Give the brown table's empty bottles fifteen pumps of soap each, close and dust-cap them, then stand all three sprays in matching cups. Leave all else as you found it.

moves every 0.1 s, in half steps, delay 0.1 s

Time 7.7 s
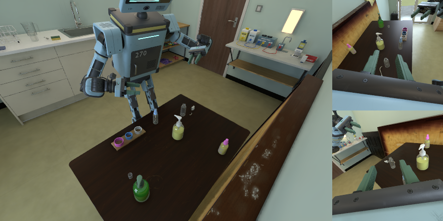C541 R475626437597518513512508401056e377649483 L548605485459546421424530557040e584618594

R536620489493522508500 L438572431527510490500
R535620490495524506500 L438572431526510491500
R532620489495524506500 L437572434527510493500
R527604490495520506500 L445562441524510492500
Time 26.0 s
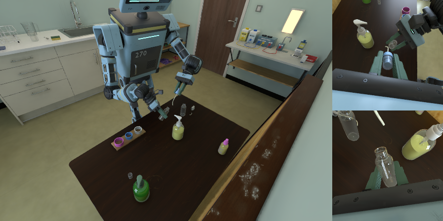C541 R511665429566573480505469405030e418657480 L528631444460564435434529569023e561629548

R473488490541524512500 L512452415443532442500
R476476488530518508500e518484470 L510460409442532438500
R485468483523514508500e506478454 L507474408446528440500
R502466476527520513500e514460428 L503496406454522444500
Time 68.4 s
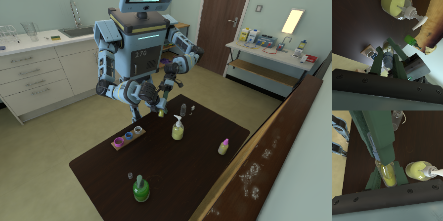C541 R508649424537586536589479459030e424625442 L508639428482567428510428431022e563601531

L499500498493524473500
L499500498490528470500
L499502498490528470500
L499500498494520478500
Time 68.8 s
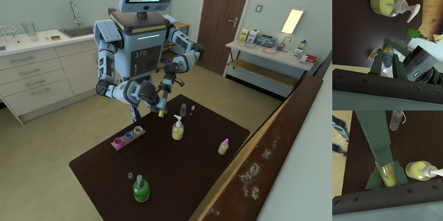C541 R508649424537586535588478459030e424625442 L508639428481567428482425436022e563596530

L499500498495512486500
L499500498496510488500
L499502498496510488500
L499500498496512488500
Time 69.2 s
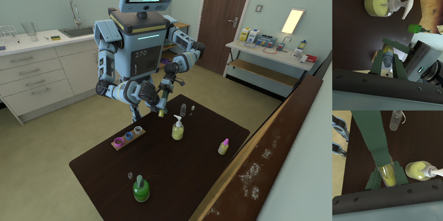C541 R508649424538586535588478458030e424626442 L508639428482567428470426440022e563594530

L499500498496512488500
L499500498496510488500
R500500500500500500500 L500500500500500500500
hold
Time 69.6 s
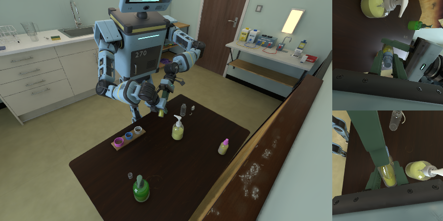C541 R508649424538586535588478458030e424626442 L508639428482567428463428442022e563593529

hold
hold
hold
hold
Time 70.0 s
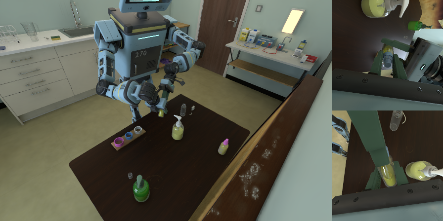C541 R508649424537586536588479458030e424625442 L508639428481567428463427442022e564593529

hold
hold
hold
hold
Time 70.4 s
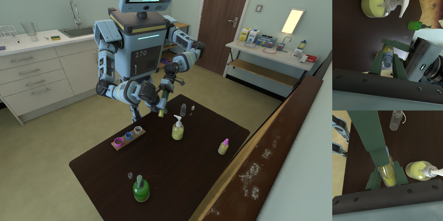C541 R508649424537586536588479458030e424625442 L508639428481567428463427442022e563593529

hold
hold
R500500500499502496500
hold
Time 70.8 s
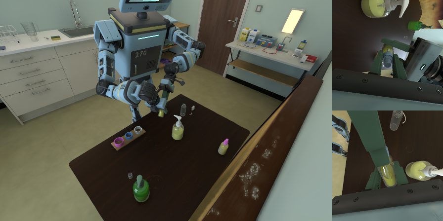C541 R508649424538586535588478458030e424626442 L508639428481567428463427442022e563593529

hold
hold
hold
hold
